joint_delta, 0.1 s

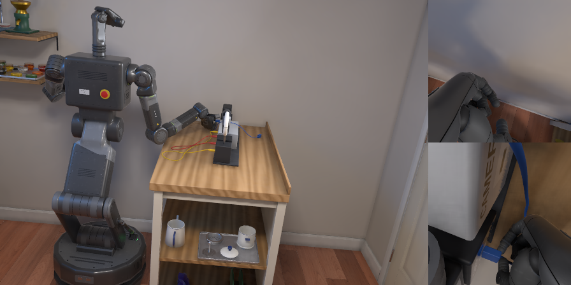R joints 7 9 45 102 21 -64 157, 439 -577 56, 92 -38 0, 0 0 -100, 0, tips 10 39 106, 18 57 110, 7 45 62, -10 43 56, -22 42 51. L joints 46 26 -38 117 40 -114 107, 446 105 161, -1 -54 -84, -66 -63 41, 10, tips 17 -29 106, 17 -65 108, 6 -43 74, -10 -40 66, -22 -39 60. Torso joints 377. Base. Camera -1966 -690 812, 94 4 -35, 8 -99 9

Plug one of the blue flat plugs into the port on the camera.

R503492497504486505503500t509508493i503490490m500499506r500499503l501498503 L500500500500500500500501t500500499i500500500m500500500r500500500l500500500 B500500500
